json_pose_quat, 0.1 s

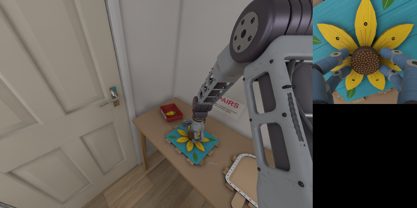R 781 113 37, 1 0 -100, 86 52 1, 54, tips 19 -35 146, 18 35 146, -18 35 146, -18 -35 146. Head 15 37. Camera 278 212 634, 77 21 -60, 26 -97 0
{"arm": {"position": [0.781, 0.113, 0.037], "rotation": [0.004, 0.492, 0.871, 0.001], "gripper": 0.054, "thumb": [0.019, -0.035, 0.146], "index": [0.018, 0.035, 0.146], "middle": [-0.018, 0.035, 0.146], "ring": [-0.018, -0.035, 0.146]}, "head": [0.260, 0.648]}

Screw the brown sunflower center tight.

{"arm": {"rotation": [0.004, 0.254, 0.967, 0.002], "gripper": 0.055, "thumb": [0.019, -0.036, 0.146]}}
